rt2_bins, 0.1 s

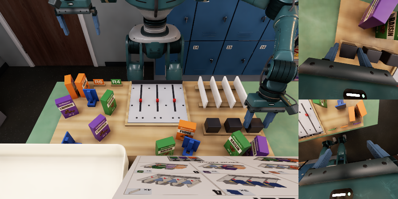R 304 -285 1115, 0 0 -100, 0 -100 0, 110. L 592 353 910, 25 0 -97, -1 -100 0, 58. Base. Camera 929 -23 1447, -65 -1 -76, 0 100 -1

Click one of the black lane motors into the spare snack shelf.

0 128 128 128 128 128 128 0 128 128 127 128 128 128 121 128 128 128
